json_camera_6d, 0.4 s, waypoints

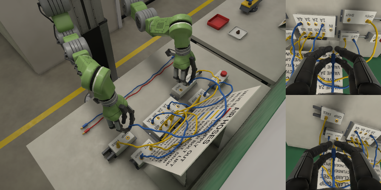R -67 115 749, 27 65 71, 48 -73 48, 4, tips 18 -10 146, 18 10 147, -18 12 147, -18 -12 147. L 192 -66 865, 23 70 68, 69 -60 39, 4, tips 18 10 147, 18 -10 147, -18 -12 147, -18 12 147. Base. Camera 939, -1 -56 -83
{"right": {"position": [-0.067, 0.115, 0.749], "rotation": [-0.833, -0.208, 0.513, 0.481, -0.731, 0.484], "gripper": 0.004, "thumb": [0.018, -0.010, 0.146], "index": [0.018, 0.010, 0.147], "middle": [-0.018, 0.012, 0.147], "ring": [-0.018, -0.012, 0.147]}, "left": {"position": [0.192, -0.066, 0.865], "rotation": [-0.683, -0.382, 0.623, 0.695, -0.603, 0.392], "gripper": 0.004, "thumb": [0.018, 0.010, 0.147], "index": [0.018, -0.010, 0.147], "middle": [-0.018, -0.012, 0.147], "ring": [-0.018, 0.012, 0.147]}, "base": [0.000, 0.000, 0.000]}

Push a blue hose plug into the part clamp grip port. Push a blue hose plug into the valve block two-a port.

{"right": {"position": [-0.077, 0.136, 0.808], "rotation": [-0.754, -0.206, 0.624, 0.563, -0.692, 0.451], "gripper": 0.004, "thumb": [0.018, -0.010, 0.147], "index": [0.018, 0.009, 0.147], "middle": [-0.018, -0.011, 0.136], "ring": [-0.018, 0.009, 0.137]}, "left": {"position": [0.124, 0.006, 0.890], "rotation": [-0.727, -0.233, 0.646, 0.602, -0.669, 0.437], "gripper": 0.005, "thumb": [0.018, 0.011, 0.147], "index": [0.018, -0.010, 0.147], "middle": [-0.018, 0.010, 0.137], "ring": [-0.018, -0.010, 0.136]}, "base": [0.000, 0.000, 0.000]}
